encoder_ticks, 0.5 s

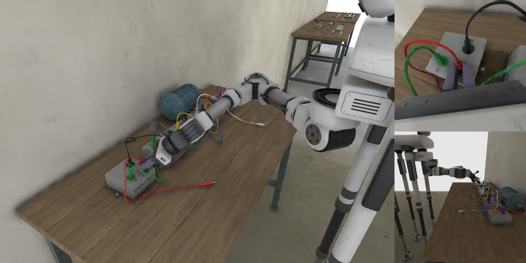R joints 41 92 -98 123 -139 57 70, 762 226 73, 66 39 -64, 50 -87 -1, 12. Torso joints 599. Base. Camera 229 742 646, 44 -73 -52, -85 -52 0
2511,3093,931,3451,463,2692,2849,12,599,0,0,2048

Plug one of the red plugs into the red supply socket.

2509,3108,945,3446,511,2695,2833,0,598,0,0,2048
